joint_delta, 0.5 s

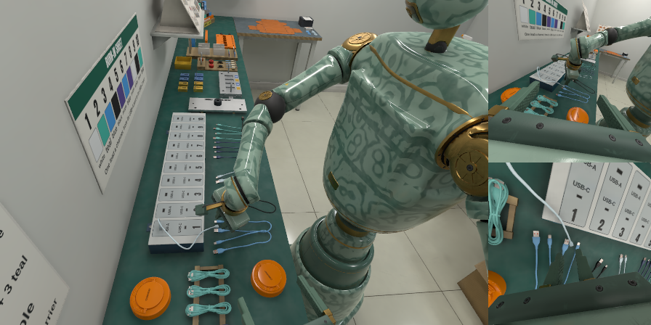R joints 69 -9 -91 61 90 -115 83, 473 32 72, 16 -29 -94, 44 -84 33, 23. L joints 3 52 4 94 157 -92 123, 408 312 227, 22 -95 -21, -97 -23 -1, 110. Torso joints 382. Base. Camera 532 495 717, -17 -73 -66, -99 15 9

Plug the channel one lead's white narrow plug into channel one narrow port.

R472507490465437567452497 B500500500
